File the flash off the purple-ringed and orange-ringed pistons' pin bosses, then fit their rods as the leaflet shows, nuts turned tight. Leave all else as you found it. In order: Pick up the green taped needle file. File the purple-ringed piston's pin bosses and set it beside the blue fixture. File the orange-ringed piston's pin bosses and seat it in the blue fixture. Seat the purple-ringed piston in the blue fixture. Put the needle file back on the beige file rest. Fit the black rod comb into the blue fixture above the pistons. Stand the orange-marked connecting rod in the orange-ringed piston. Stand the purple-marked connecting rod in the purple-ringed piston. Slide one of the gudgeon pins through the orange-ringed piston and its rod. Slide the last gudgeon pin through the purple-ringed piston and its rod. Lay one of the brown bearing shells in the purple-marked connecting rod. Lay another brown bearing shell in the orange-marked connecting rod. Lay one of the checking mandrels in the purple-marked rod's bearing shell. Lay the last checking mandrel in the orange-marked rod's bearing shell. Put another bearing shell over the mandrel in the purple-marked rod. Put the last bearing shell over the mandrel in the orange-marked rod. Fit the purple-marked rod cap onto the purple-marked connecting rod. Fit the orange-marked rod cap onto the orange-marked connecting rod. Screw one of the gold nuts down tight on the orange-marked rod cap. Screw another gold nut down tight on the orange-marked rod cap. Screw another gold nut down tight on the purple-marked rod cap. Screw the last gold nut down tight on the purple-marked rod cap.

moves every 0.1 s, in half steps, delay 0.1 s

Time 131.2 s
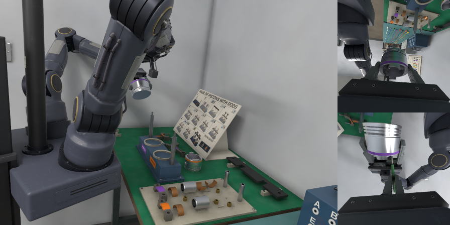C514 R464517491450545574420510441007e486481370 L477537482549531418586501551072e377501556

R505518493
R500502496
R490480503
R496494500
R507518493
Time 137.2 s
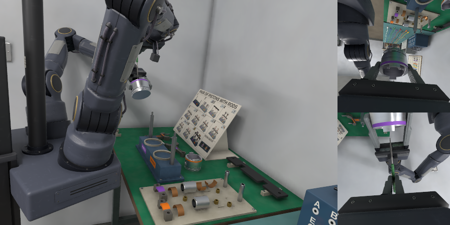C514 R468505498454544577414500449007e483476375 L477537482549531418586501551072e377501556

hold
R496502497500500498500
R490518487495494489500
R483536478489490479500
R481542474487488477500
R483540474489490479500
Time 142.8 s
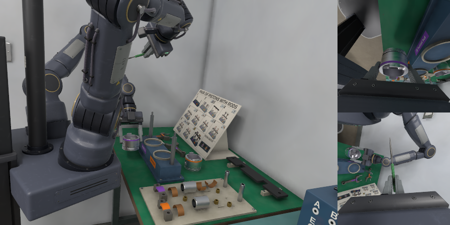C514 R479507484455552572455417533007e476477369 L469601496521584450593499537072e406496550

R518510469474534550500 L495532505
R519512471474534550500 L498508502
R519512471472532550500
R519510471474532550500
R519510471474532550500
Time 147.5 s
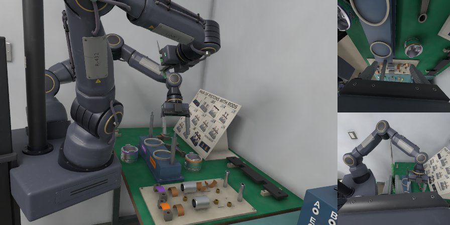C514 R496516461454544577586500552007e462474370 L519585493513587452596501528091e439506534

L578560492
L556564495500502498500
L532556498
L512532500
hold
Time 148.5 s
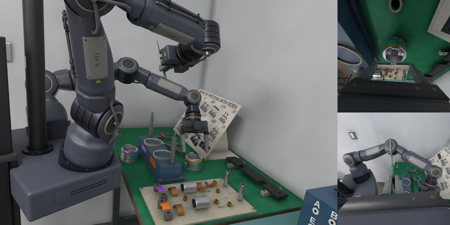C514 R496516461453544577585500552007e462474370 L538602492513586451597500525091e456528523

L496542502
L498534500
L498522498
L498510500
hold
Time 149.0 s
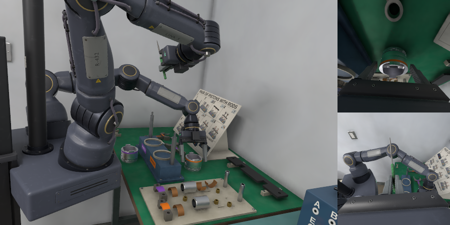C514 R496516461453544577585500552007e462474370 L538613492513587452597499525091e457534524

hold
hold
L496498499500500500460
L496498499500500500460
L498498500500498500460
hold
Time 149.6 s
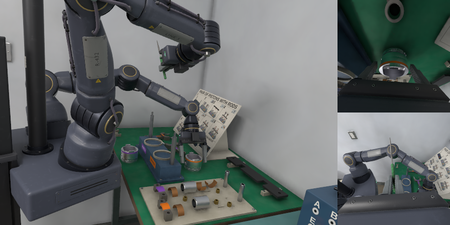C514 R496516461453544577585500552007e462474370 L538614492513587452597499526091e457535524

L498498500500500500500
L498498500500500500460
L498498500500500500490
L498498500500500500490
L498482500500500500490
L496452499
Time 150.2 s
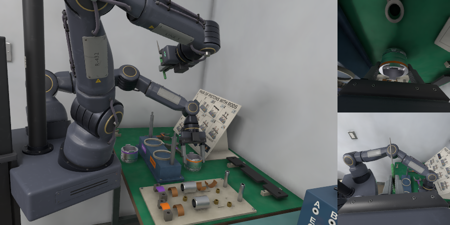C514 R496516461453544577585500552007e462474370 L538614492513587452597500526072e457535524

L485426496498500496500
L469418494491496495500
L451416494483494494500
L436422492479494493500
L430422489477492491500
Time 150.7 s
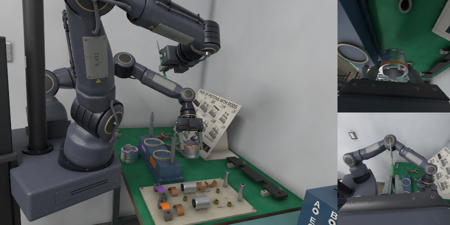C514 R496516461453544577585500552007e462474370 L532597491517583447596498529072e449520531

L428424487477492491500e419456561
L426422487477492491500e414462557
L428422487477492493500e413466549
L430422487477492493500
L428422489477492491500
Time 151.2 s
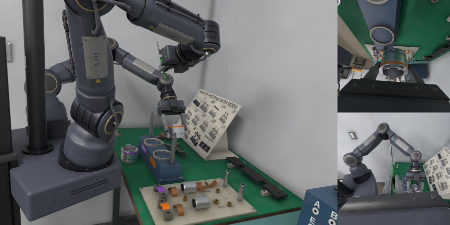C514 R496516461453544577585500552007e462474370 L513576487529569433593497537072e426507546

L426422489475490491500
L428422489475492491500
L428422489477492491500
L430424489477492491500e408498522
L432428488477492491500e410504519
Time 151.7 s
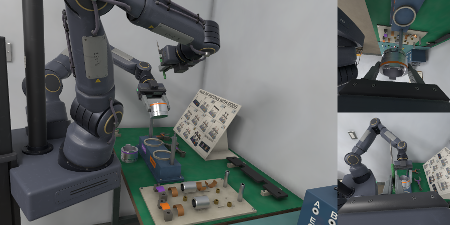C514 R496516461453544577585500552007e462474370 L494556484540551424589498545072e401500554

L438436492481494492500e419504512
L453448492485496494500e438504506
L469464494489498495500e458504503
L477474497491498495500
L479476497492498497500
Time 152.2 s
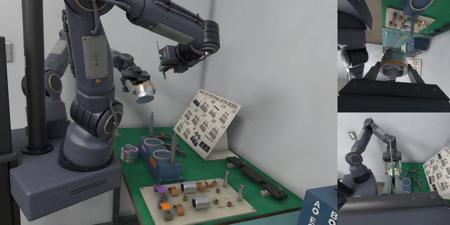C514 R496516461453544577585500552007e462474370 L480541482547536419586500551072e382500556

R498498498 L483480496494498499500
L490490497
hold
hold
hold
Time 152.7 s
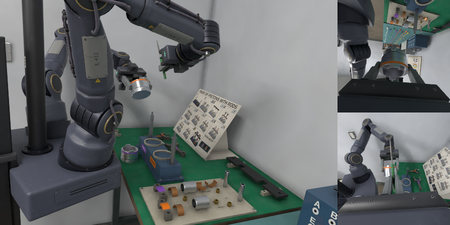C514 R496516461453544577585500552007e462474370 L477537482549532419586501552072e377501556

R486496504508492487500
R475494507517484472500
R465492510521476461500
R459490513526472452500
R456490516528470448500e504526465
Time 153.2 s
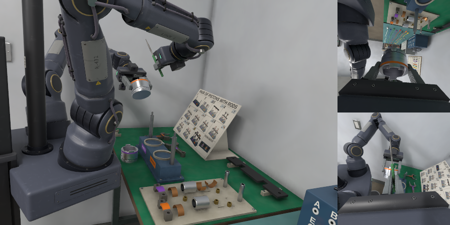C514 R491515463453545576575474561007e461476367 L477537482549532419586501552072e377501556

R456490516528470448500e508528465
R457490513528470450500
R457492513528470450500
R456490516528468450500
R456490516528468450500
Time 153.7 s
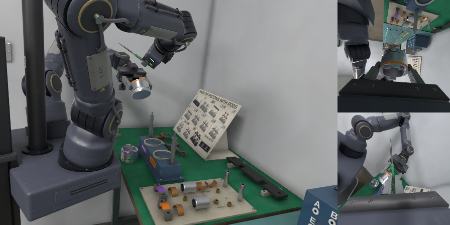C514 R479512468454547575532430564007e463483358 L477537482549532419586501552072e377501556

R458490515528468450500
R460490515528468450500
R462490519528468450500
R467490522528468450500
R475490527528468450500e538498511
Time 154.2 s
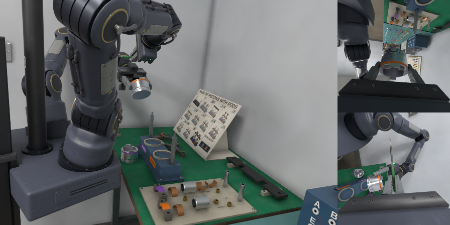C514 R469510473454549574476413543007e469487356 L477537482549532419586501552072e377501556

R482488531528468450500e541494519
R488490536526468450500
R495490539526468450500
R497488543528466450500
R499488542528466450500
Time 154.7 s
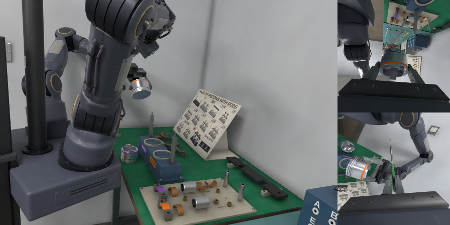C514 R465507483455552573429430507007e479484362 L477537482549532419586501552072e377501556

R499488542528466450500
R499488542526466450500
R499490540526466452500
R499490540526466452500
R502496534525468457500
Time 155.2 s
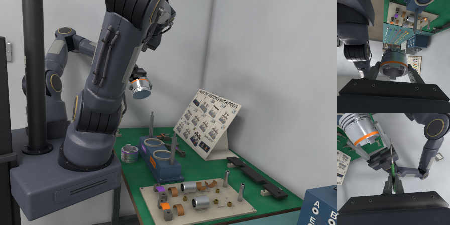C514 R466505495456554571410472466007e483477374 L477537482549532419586501552072e377501556

R505506524523472461500
R508524501515484476500
R512538482507494489500
R508526483
R501508494
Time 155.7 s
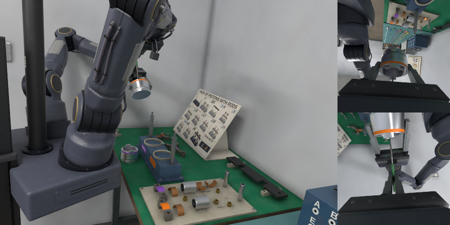C514 R468510497457555572414499449007e484475378 L477537482549532419586501552072e377501556

hold
hold
R514506498497506504500
R526514499493510511500
R530516498492512513500
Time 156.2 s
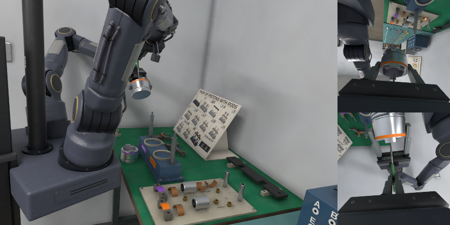C514 R470512497457555572413496451007e484475377 L477537482549532419586501552072e377501556

R526516499493512511500
R519524492e504502500
R513530488e507504495
R506504499e500498504
R501480510e496492513
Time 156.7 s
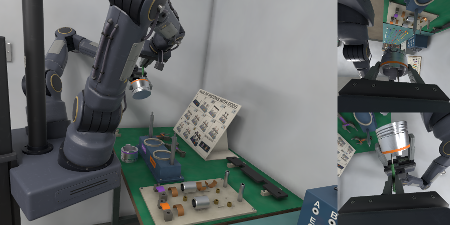C514 R476518496458555572411487457007e484475378 L478537482549532419585501552072e377501556

R500494504e499498504
R501518492e503506492
R501502496502500498500e502504498
R501478508 L498496496500500498500
R498492502
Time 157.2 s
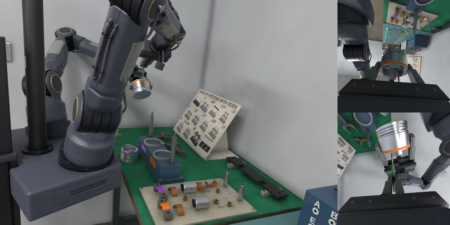C514 R476516497458555572411487457007e483474378 L478537482549532419585501552072e377501556

R499518490
R501504496
R501480508
R500494502
R501516490
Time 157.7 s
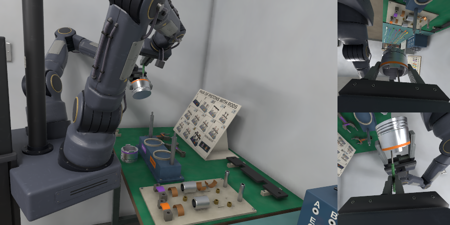C514 R476515497458555572410487457007e483474379 L478537482550531419585500552072e377501556

R501502496
R499480510
R499494504
R501516490
R501502494
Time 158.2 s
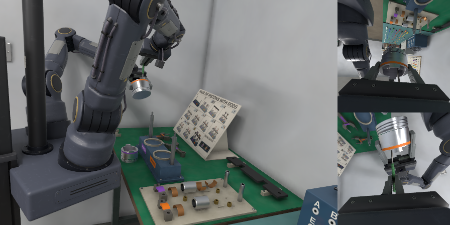C514 R476517497458555572410487457007e483474379 L477537482549531419585500552072e377501556

R499480508
R499494504
R501516490
R501504494
R501480508
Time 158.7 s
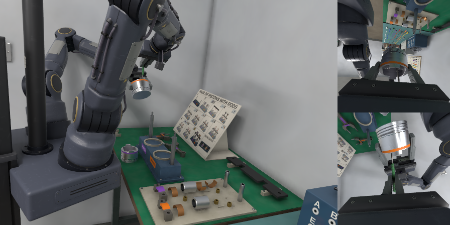C514 R476517496458555572410487457007e483474378 L477537482549531419585500552072e377501556

R499494504
R499516490
R495502493
R490476503
R491476507
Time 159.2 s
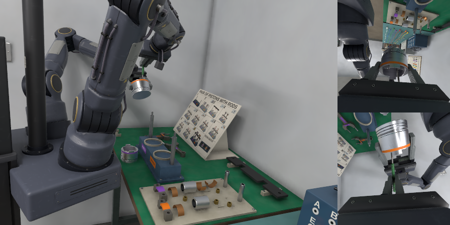C514 R476516496458555572410488457007e483474378 L477537482549531419585500552072e377501556

hold
hold
hold
hold
R494506503498500498500
R493516505498500496500
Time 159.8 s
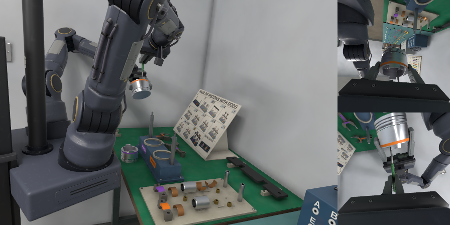C514 R475514497458555572410488457007e483474379 L477537482549531419585500552072e377501556

R498528498
R505530491
R506504499
R503480510500500498500
R500492504
